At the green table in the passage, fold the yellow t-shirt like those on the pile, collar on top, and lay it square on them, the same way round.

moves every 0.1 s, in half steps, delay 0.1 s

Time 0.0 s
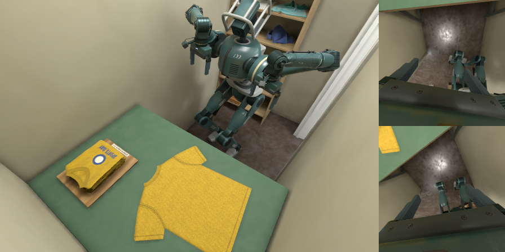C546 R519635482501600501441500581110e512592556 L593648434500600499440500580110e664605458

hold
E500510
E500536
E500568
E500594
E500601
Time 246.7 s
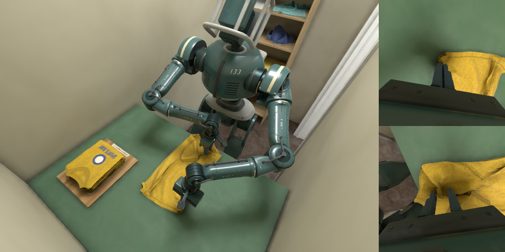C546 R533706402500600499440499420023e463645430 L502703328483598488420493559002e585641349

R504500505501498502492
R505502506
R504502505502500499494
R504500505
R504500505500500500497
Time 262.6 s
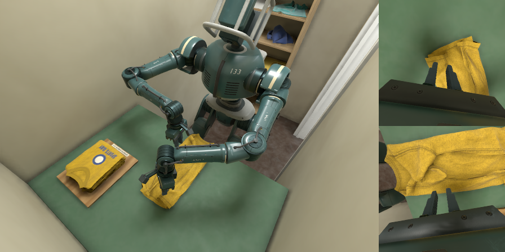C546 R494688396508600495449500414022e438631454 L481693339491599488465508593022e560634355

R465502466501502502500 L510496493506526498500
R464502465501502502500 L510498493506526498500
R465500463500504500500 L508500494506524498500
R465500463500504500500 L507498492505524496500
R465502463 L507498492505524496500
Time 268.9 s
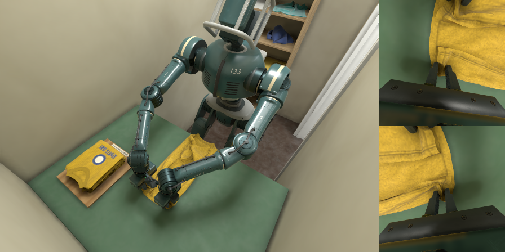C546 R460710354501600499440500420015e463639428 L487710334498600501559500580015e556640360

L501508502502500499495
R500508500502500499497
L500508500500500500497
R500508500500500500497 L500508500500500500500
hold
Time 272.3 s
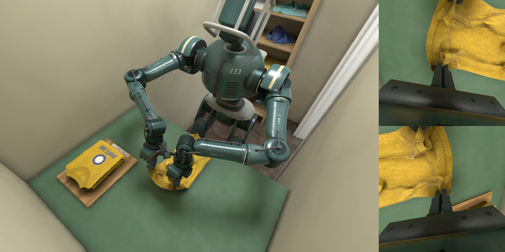C546 R468686364486597478443475422004e443628444 L494686344484597481558525578003e578632348

Le503492498
R500500500
hold
hold
hold
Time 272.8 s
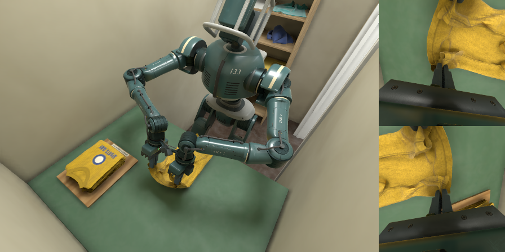C546 R468685365485596477443473422004e442628445 L495685345483596480557527577003e579631347

hold
R504490505497500502500 L505492506497500502500
R510480510495500504500 L508482511494500505500
R511476514495500504500 L511476514494500505500
R510480513495502504500 L510480513494498505500
R506488508 L506488508
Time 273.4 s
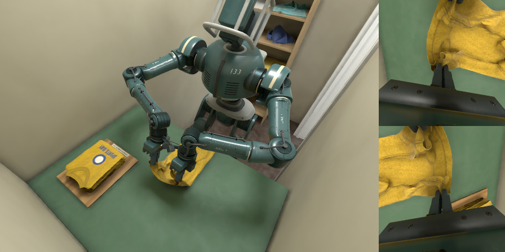C546 R470682367483595474444469423004e441626446 L496682347480595476557531576003e581630347

hold
hold
hold
hold
hold
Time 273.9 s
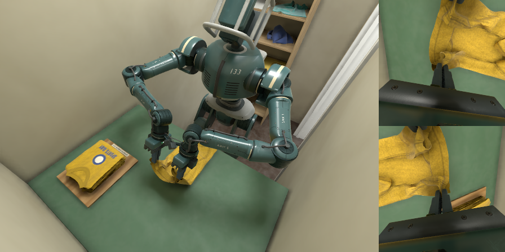C546 R471680368482595473443468424004e441626447 L497680348479595475556533576003e582630346

B494500500
B483500500
B468500500
B455500500
R504496502498500501500 B446500500
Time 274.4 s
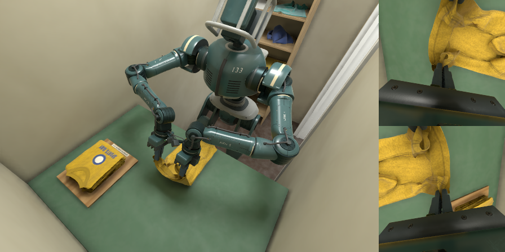C546 R475680373482595474443468424004e445626453 L501681354480595475556532576003e586630352

B442500500
R500500500 B442500500
B446500500
B453500500
B465500500
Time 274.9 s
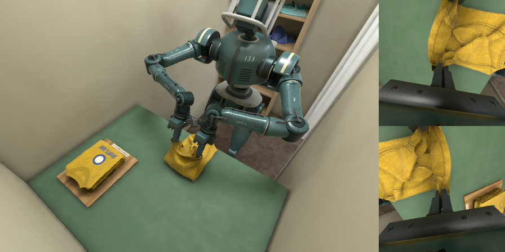C546 R493680398482594473444467424004e463626477 L519680379479594475556533576003e604630377

B479500500
hold
hold
B500500500
hold
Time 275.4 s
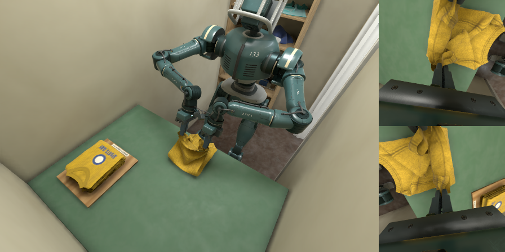C546 R499680407482595473444467424004e469626486 L526680387479594475556533576003e610630385

hold
hold
hold
hold
hold
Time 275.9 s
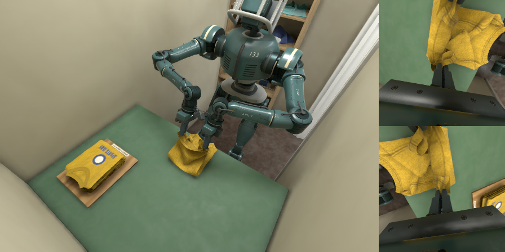C546 R499680407482595473444468424004e469626486 L526680387479595475556533576003e610630385

hold
R504504505495500504500 L504504505495500504500
R508510511490500507500 L508510511490500507500
R511514514489500508500 L512514516489500508500
R511516514487500510500 L512516516487500510500
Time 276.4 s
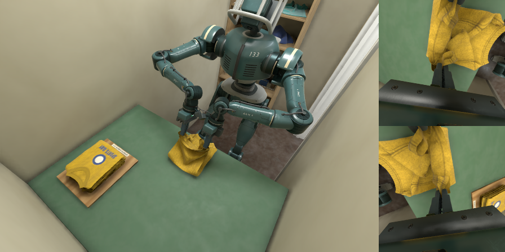C546 R500681408479593470444463425004e469626487 L527681388477593471555537575003e612630385

R510520517486500511500 L512518516486500511500
R513520520484500512500 L513520518486500511500
R515522521484500512500 L514524519484502512500
R515526521484500512500 L515526521482502513500
R514528519484500512500 L517526520484500512500
